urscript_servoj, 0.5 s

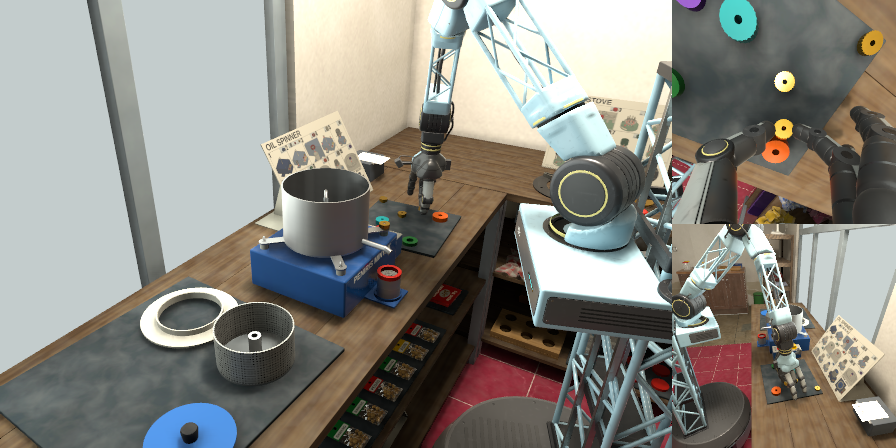R joints 35 40 -26 117 38 28 -9, 393 -486 56, 4 -4 -100, 17 -98 4, 21, tips 0 -24 175, 30 95 176, 0 20 177, -30 95 176. Torso joints 477. Base. Camera 376 1022 755, 17 -87 -46, -98 -20 1
servoj([0.6037, 0.7021, -0.4549, 2.0452, 0.6705, 0.4857, -0.1561])
rq_move(220)
set_thumb([0.000, -0.024, 0.175])
set_index([0.030, 0.095, 0.176])
set_middle([0.000, 0.020, 0.177])
set_ring([-0.030, 0.095, 0.176])
set_torso([0.477])
set_base([0.000, 0.000, 0.0000])

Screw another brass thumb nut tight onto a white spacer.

servoj([0.9488, 0.6592, -0.2093, 2.1259, 1.1608, 0.4894, -0.7829])
rq_move(245)
set_thumb([0.000, -0.014, 0.172])
set_index([0.030, 0.096, 0.176])
set_middle([0.000, 0.005, 0.171])
set_ring([-0.030, 0.095, 0.177])
